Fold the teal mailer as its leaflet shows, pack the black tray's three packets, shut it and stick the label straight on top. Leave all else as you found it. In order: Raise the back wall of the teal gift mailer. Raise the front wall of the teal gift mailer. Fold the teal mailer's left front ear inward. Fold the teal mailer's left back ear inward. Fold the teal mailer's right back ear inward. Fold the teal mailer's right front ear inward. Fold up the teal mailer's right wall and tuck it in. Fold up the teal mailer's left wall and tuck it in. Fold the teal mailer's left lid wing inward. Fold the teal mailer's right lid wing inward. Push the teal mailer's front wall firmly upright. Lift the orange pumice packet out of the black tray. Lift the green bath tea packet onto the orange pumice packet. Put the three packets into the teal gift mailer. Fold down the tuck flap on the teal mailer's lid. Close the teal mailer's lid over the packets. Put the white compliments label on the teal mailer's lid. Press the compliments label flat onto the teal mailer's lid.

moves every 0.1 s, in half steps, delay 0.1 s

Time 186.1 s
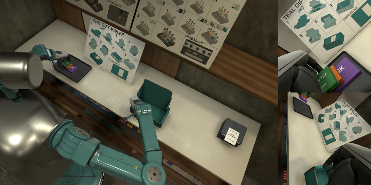C558 R504752380499600503478496598033t515514625i515580625m506543574e519699284 L395759462500600500446500416029t515484624i515425625m506456563e319738416

B499497500
B498489500
B497478500
B495467500
B493457500
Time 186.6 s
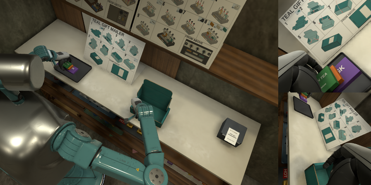C558 R507752377500600503478497598033t515514625i515580625m506543574e522699281 L398760459501600500446500416029t515484624i515425625m506456563e322738413

B492449500
B491443500
B490439499
B489437499
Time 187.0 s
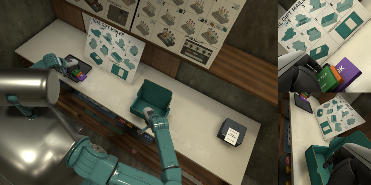C558 R524752363499600503478497598033t515514625i515580625m506543574e539699267 L415759444500600500446500416029t515484624i515425625m506456563e339738398

B490437500
B490439500
B491443500
B492449500
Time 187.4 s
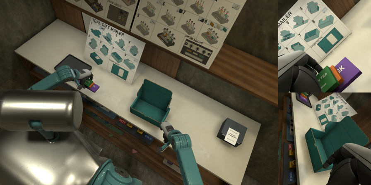C558 R545752343499600504479496598033t515514625i515580625m506543574e560699248 L436759425500600500446500416029t515484624i515425625m506456563e360738380

B493457500
B494466499
B496476500
B498488500
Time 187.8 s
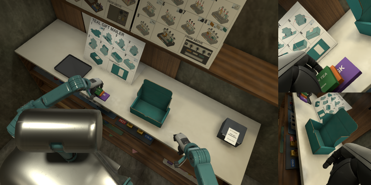C558 R560752330499600504479496598033t515514625i515580625m506543574e575699234 L452759412500600500446500416029t515484624i515425625m506456563e375738366

hold
hold
hold
hold
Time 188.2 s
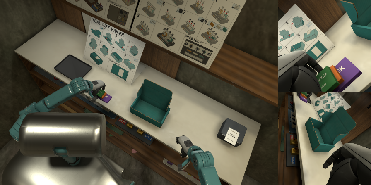C558 R562752328499600503479496598033t515514625i515580625m506543574e577699232 L453759410500600500446500416029t515484624i515425625m506456563e377738364

hold
hold
hold
L542500487500498500500
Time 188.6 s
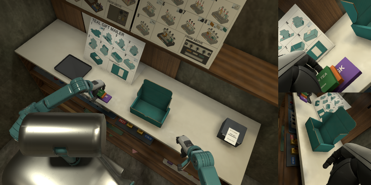C558 R562752328499600503479496598033t515514625i515580625m506543574e577699232 L453759410500600500446500416029t515484624i515425625m506456563e377738364

L582500473500496500500
L603500466500496500500
L601500468500496500500
L599500465500496500500
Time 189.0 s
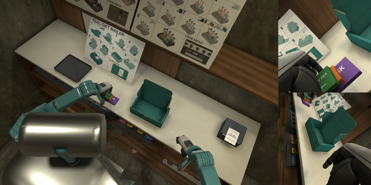C558 R562752328499600503479497598033t515514625i515580625m506543574e577699232 L467760406500600500448500415029t515484624i515425625m506456563e390742366

L599500463500496500500
L599500461500496500500
L596500457
L594500453e581488498
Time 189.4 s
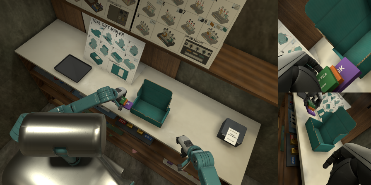C558 R562752328499600503479497598033t515514625i515580625m506543574e577699232 L488760398500600500451500413029t515484624i515425625m506456563e411744366

L594500451e571472516
L592500451e571468516
L590502454e575474497
L584504472
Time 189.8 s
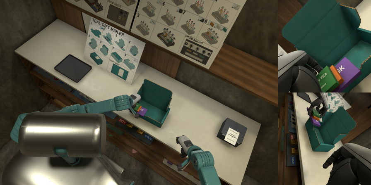C558 R562752328499600503479497598033t515514625i515580625m506543574e577699232 L507760388500600500451500413029t515484624i515425625m506456563e428740367

L575504495
L563508526
L553512545e537466512
L535520542e520468520
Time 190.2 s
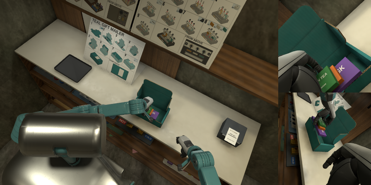C558 R562752328499600503479496598033t515514625i515580625m506543574e577699232 L523761386500600500451500413029t515484624i515425625m506456563e441735364

L521532529e507484513
L508548515e498502500
L503560506e494508497
L500558502e492504503
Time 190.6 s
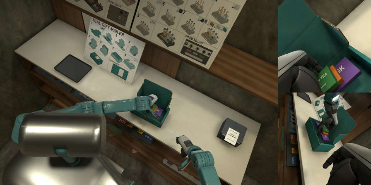C558 R562752328499600503479496598033t515514625i515580625m506543574e577699232 L529768393500600500451500413029t515484624i515425625m506456563e444731366

L500548502e494504501
L500536502e496506496
L500530500e499506494
L500518500
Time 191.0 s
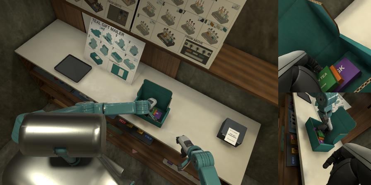C558 R562752328499600503479496598033t515514625i515580625m506543574e577699232 L529778393500600500451500413029t515484624i515425625m506456563e443732366

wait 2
Rt500502500i500498500 Lt500491499i501509499
Rt500504499i500496500 Lt500497500i500503500
Rt500512498i501488499m500500498 Lt500501500i500499500
Rt500502500i500498500m500500501 Lt500501500i500499500
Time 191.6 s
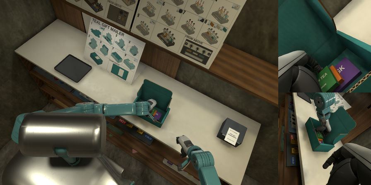C558 R562752328499600503479496598031t515515624i515578625m506543574e577699232 L529780393500600500451500413029t515484624i515424625m506456563e443732366

Rt500498500i500502500m500500501 Lt500502500i500498500
Rt500495501m500500501 Lt500502500i500498500
Lt500505500i500494500m500500502
Lm500501505
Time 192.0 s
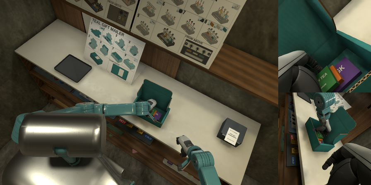C558 R562752328499600503479496598027t515517624i515576625m506543574e577699232 L529781393500600500451500413033t515487624i515422625m506456563e443732366

Lt500502500m500501505
Lm500500510
Lm500500509
L500498500m500499510
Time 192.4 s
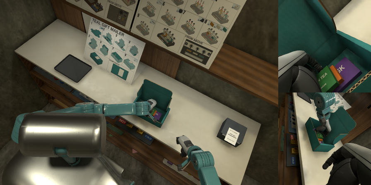C558 R562752328499600503479496598029t515517624i515577625m506543574e577699232 L529781393500600500451500413038t515490624i515417625m506457569e443732366

L500494500
L500484500m499499504
L500470500m499500503
L500444500m500500497
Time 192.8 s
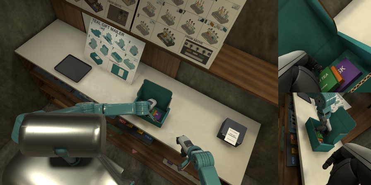C558 R562752328499600503479496598029t515517624i515577625m506543574e577699232 L529779393500600500451500413038t515490624i515417625m506456579e443732366

L498428498m500501498
L496434496m500500495
L491450493
L476468483m500500498
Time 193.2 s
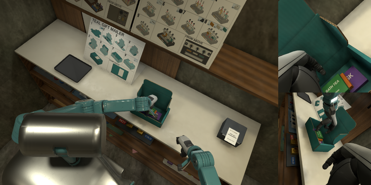C558 R562752328499600504479496598029t515517624i515577625m506543574e577699232 L529766392500600500451500413038t515490624i515417625m506456577e444730369

L463480471
L450480462504500496500e459520509
R500500502 L446472459509500493500
R497500508500496498500 L459464471514500488500
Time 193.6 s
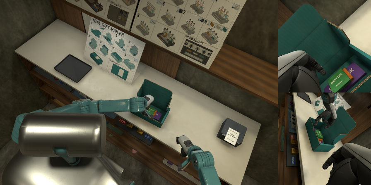C558 R562752328499600503479496598029t515517624i515577625m506543574e577699232 L522760387501600501451502413038t515490624i515417625m506456575e438732370

R494502513502490496500 L480458485516502484500
R491506525505484493500 L492456497520502482500
R486508537505478491500 L496456502520502482500
R480508548507472489500 L498456502520502482500
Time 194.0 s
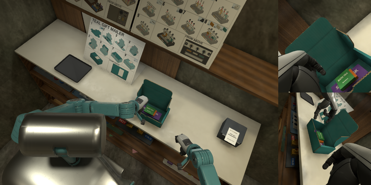C558 R561753331502600505472495596029t515517624i515577625m506543574e577702235 L516752384513598513451518415038t515490624i515417625m506456575e431735372

R479508554510466487500 L498456502520502480500
R479510554510464485500 L498456504522502481500
R479510556508466485500 L499456506522502481500e484494512
R479510556508466485500 L503456510520502480500e486490514
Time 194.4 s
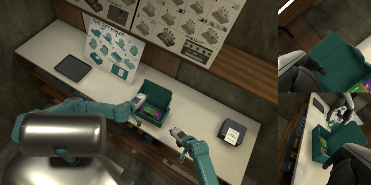C558 R557755342509599512451494587029t515517624i515577625m506543574e577711245 L516742385526592527454537419038t515490624i515417625m506456575e427735373

R479510556510466485500 L508456517520502480500
R479510554510466485500 L519456528520502482500
R479510554510464487500 L528456540518504484500
R479510556508464487500 L534458550516504484500
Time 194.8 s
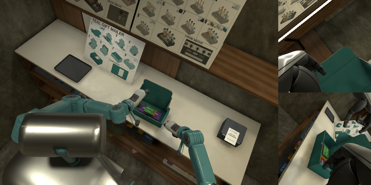C558 R553757354515596521430495571029t515517624i515577625m506543574e575717258 L519733389539583540459555427038t515490624i515417625m506456575e425733376

R479512558508466485500 L536460555516504486500e504476519
R474520563507474489500 L538460557516504486500e508474519
R472526567507482493500 L534462552514504486500e508478515
R478520546502490496500 L522478533509502491500
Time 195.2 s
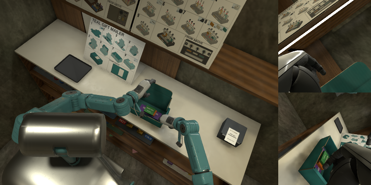C558 R549759366518594530415499553029t515517624i515577625m506543574e572720272 L527723400548573548463567435038t515490624i515417625m506456575e426728379

L509490513
hold
R500500498502500498500
hold
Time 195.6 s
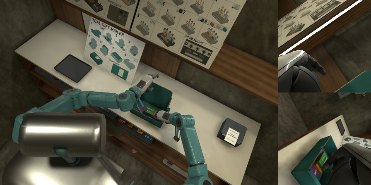C558 R546762372518593532413500549029t515517624i515577625m506543574e569721278 L530720405552569550466571438038t515490624i515417625m506456575e427726380

R500500500500500500500
hold
Rt500504500i500498500 Lt500497500i500503500
R500504502t500506500i500496500 L500506502t500495500i500505500
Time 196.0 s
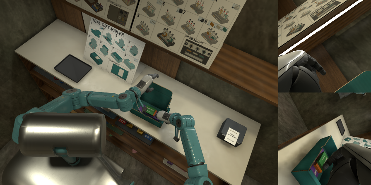C558 R546762372518593533413500549029t515517624i515577625m506543574e569721278 L530720405552569550466571438038t515490624i515417625m506456575e427727380

R500512504t500506500 L500516504i500505500
R503526508t500505500i500496500 L501530506t500496500i501505500
R507536513t500504500i500496500 L503540508t500496500i501505500
R507536513t500504500 L505538509i500505500
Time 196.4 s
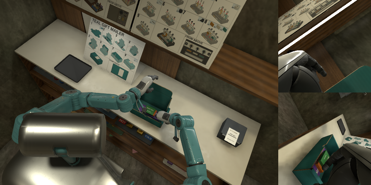C558 R547766374518593533413500549020t515523624i515573625m506543574e569722278 L530725405552569550466571438030t515485624i515423625m506456574e426728380

R505530511t500504500i500497500 L503532506t500496500i500505500
R505520507t500504500i500497500 L502520504t500496500i500504500
R504510504t500504500i500497500 L502510502t500496500i500505500
Rt500504500i500497500 Lt500496500i500504500
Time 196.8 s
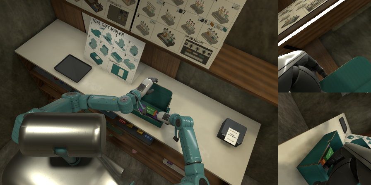C558 R548771376518593533413500549014t516527625i516569625m506543574e566724280 L530730407552569550466571438023t515480624i516428625m506457574e426730378

Rt499504500i499496500 L500502500t500496500i500504500
R500500500t499504500 Lt500496500i500505500
Rt500504500i500496500 Lt500496500
Rt500505500i500496500 Lt500496500i500505500
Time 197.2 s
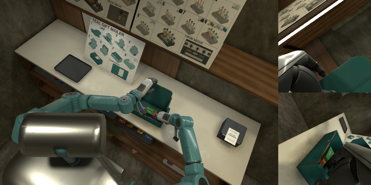C558 R548771376518593533413500549007t515532625i515566625m506543574e566724280 L530731407552569550466571438016t515476624i516433625m506457574e426730378

Rt500505500i500496500 Lt500496500i500505500
Rt500505500i500496500 Lt500496500i500505500
Rt500505500i501496500 Lt500495500i500505500
R500502500t500500499i501496500 Lt499495500i500505500
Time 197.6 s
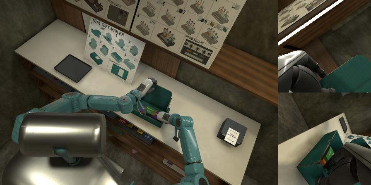C558 R548771376518593533413500549001t515537625i515561625m506543574e566724280 L530731407552569550466571438009t516472624i516438626m506457574e426730378

R500506500i501496500 Lt499495500i500506500
R500512500t500506498i500496499 Lt500495500i501506500
R500516500t501516495i501488495m500500497 Lt500495500i500501500
R500514500t503524492i503481492 Lt500495499i501506498m500500499
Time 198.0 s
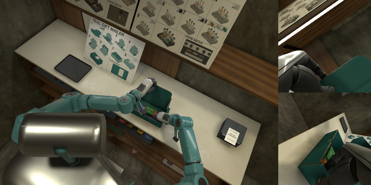C558 R548773376518593533413500549000t515538624i516559625m506543574e566725280 L530731407552569550466571438003t515467625i516442626m506457574e426730378

R500514500t504524490i504480491m500500497 Lt501487495i502515494m500500497
Rm500500497 L500502498504500498500t502479491i504523490
Rm500500497 L498504496509500495500t503477490i504521490m500500497
Ri501479491m500500497 L495506489517500490500t503477491i504518492m500500497e485512494
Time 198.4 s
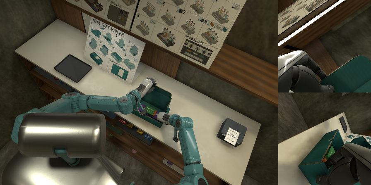C558 R548773376519592534413500549000t516540624i519558625m506543570e566725280 L530731406552568552466572439000t515465624i517448624m506456572e425731378

Rt502522491m500500497 L492506483528500483500m500500497
L490508481532500482500i503516493m500500497
Rt504522491i503480491m500500497 L490510483534500482500m500500497
L492512485534500482500
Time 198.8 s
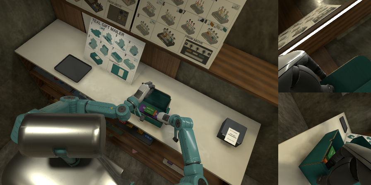C558 R548773376519592533413500549000t514540624i516558625m506544567e566725280 L528731403558551563475585454000t515465624i517448624m506456568e422735375

Rm500500497 L493512487535500480500m500500497
L493514489535500480500
L493518487534500482500m500500497
Rm500501499 L492524485528500485500
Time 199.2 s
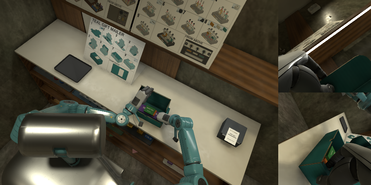C558 R548773376519592533413500549000t515540624i516558625m506544564e566725280 L527733400564527572487596476000t516465624i517448624m506456565e420739371

L490532481517500490500e505506493
L492538485504500498500m500499498e501506492
L497540492496500504500i503518491
L502540504491500505500t502484493i503520490
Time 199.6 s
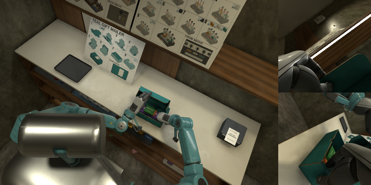C558 R548773376519592533413500549000t515540624i516558625m506545563e566725280 L525738396565516574492599485000t516459622i517446625m506456563e421740369

L507538513
L508526515
L505516509498500504500i503519491
hold
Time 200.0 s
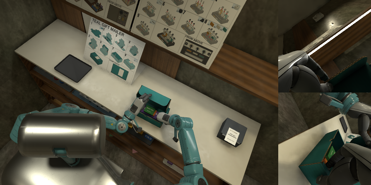C558 R548773376519592533413500549000t515540624i516558625m506545563e566725280 L525742397565519574491598483000t515460623i518448624m506455562e421741367

hold
hold
L498514498485500510500t502491497i502509497
L497520492470500517500t501500500i500501500
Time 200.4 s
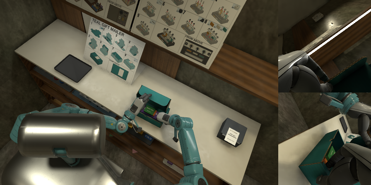C558 R548773376519592533413500549000t515540624i516558625m506545563e566725280 L525743397565520573490598482000t515460623i517448624m506455562e421741368

L495522487463500522500t500501500i500499500
L497522490463500522500t500502500i500501499
L501520494463500522500t500502500i500503498
L504516500463500522500i500505498e501496508
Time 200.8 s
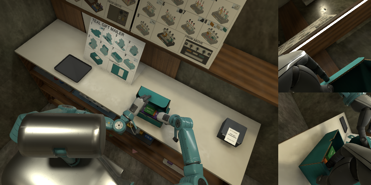C558 R548773376519592533413500549000t515540624i516558625m506545563e566725280 L524746394561544566478589460003t514464623i515437627m506455562e417743366

L505518507467500520500t500508500i500500498m500501504e507492513
L508522515472500517500t501511500i501498498
Rt506522491 L515530526480500512500t501512500i501499497m500501508
L520532535t501506500i501498498m500500505
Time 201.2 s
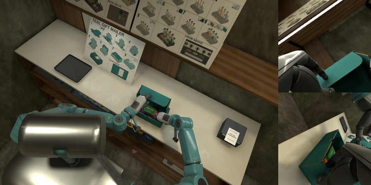C558 R548773376519592533413500549000t515540624i516558625m506545563e566725280 L525749395555563555469576443014t515473624i515431625m506456566e418742368

L520530537t500501501m500500506
L518520534m500500505
L513514524
L507508513t500499500i499501501
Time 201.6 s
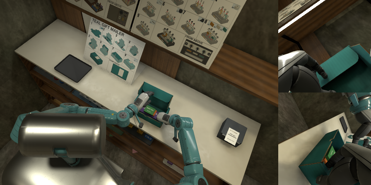C558 R548773376519592533413500549000t515540624i516558625m506545563e566725280 L528754402554565554468575442018t515476625i516430624m506457573e421741369

hold
L500500500496500502500i499501502
L495494491491500505500
L490486483487500507500i500501501
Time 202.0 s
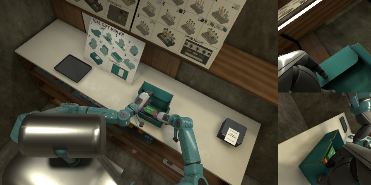C558 R548773376519592533413500549000t515540624i516558625m506545563e566725280 L528754402553566553467574441017t515475625i515430625m506457574e421741369

L486476478483500510500e496490514
L485468476476500513500i500501500e502484518
L488460478470500517500e512478520
L492460483468500516500
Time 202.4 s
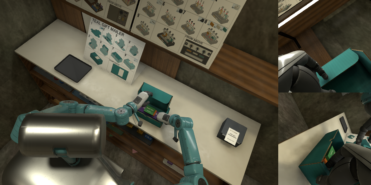C558 R548773376519592533413500549000t515540624i516558625m506545563e566725280 L525748396548577543462562431016t515475625i515431626m506457574e421739371

L497474492478500512500
L498492498
hold
hold
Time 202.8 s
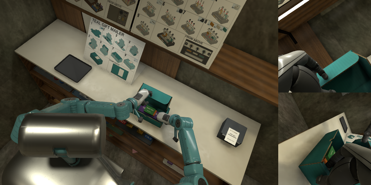C558 R548773376519592533413500549000t515540624i516558625m506545563e566725280 L524744394542585533458550424016t515475624i515431626m506457574e423736373

hold
Li499500499
hold
L502504502
Li500499500
